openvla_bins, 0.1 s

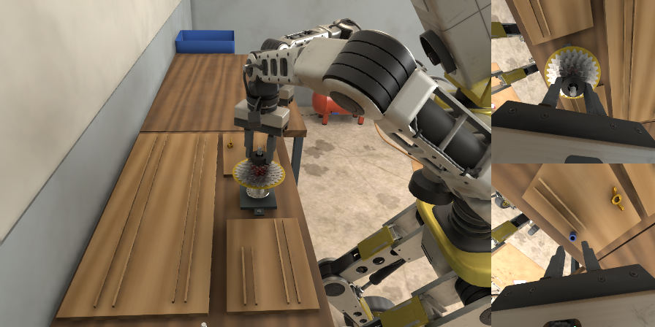R 75 -122 989, -1 83 56, -89 -27 38, 32. L 32 -21 774, -3 83 56, -90 -26 35, 41. Base. Camera 554, 1 -82 -57

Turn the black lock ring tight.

128 128 128 128 128 128 75 128 128 128 127 160 149 71 128 128 128
